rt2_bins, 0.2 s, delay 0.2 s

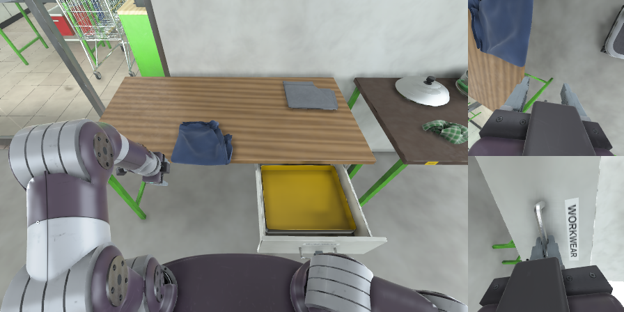R 224 -338 73, 98 0 -17, 17 -1 98, 11. L 440 253 337, 39 -1 -92, -92 0 -39, 66. Base. Head 0 52. Camera 16 -1 975, 62 0 -78, 0 -100 0

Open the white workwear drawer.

0 119 128 128 128 128 128 234 128 128 128 128 128 128 77 128 128 128 128 128
